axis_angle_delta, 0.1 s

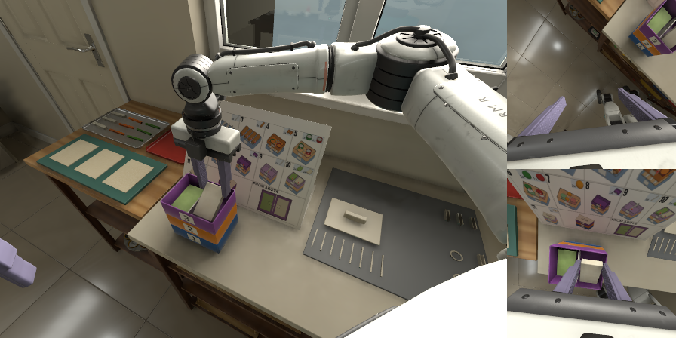R 513 -95 176, 0 0 -100, -75 -66 0, 52. L 362 251 295, 0 0 -100, 0 -100 0, 128. Base. Head -24 44. Camera 145 -33 583, 66 -29 -70, -41 -91 0

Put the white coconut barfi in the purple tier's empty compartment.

right position: -0.1 0.2 -1.3; rotation: 0.81 -0.19 0.56 0.1; gripper: 5.0
left position: 0.0 0.0 0.0
base: 0.0 0.0 0.0
head: 0.1 0.0
